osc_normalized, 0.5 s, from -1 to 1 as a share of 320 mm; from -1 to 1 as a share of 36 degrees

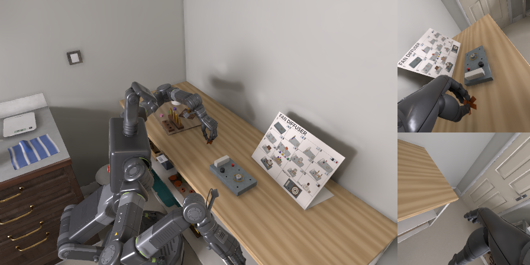R 300 -604 182, 0 0 -100, 70 -72 0, 96, tips 15 -12 123, 21 106 124, 4 106 125, -13 107 122, -28 104 102. L 464 85 124, -1 0 -100, -66 75 1, 5, tips 15 -36 124, 24 -54 125, 6 -57 125, -10 -43 56, -22 -42 51. Base. Camera 90 -1040 1033, 22 78 -59, 96 -28 -1

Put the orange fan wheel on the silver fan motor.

[0.002, -0.001, -0.001, 0.003, 0.003, 0.000, -1.00, 0.000, 0.000, 0.000, 0.000, 0.000, 0.000, 0.000, 0.000, 0.000, 0.000, 0.000, 0.000, 0.000, 0.000, 0.000, 0.133, -0.393, -0.014, 0.002, -0.002, -0.090, 1.00, 0.000, 0.000, 0.000, 0.000, 0.000, 0.000, 0.001, 0.003, 0.000, 0.000, 0.000, 0.000, 0.000, 0.000, 0.000, 0.000, 0.000, 0.000]
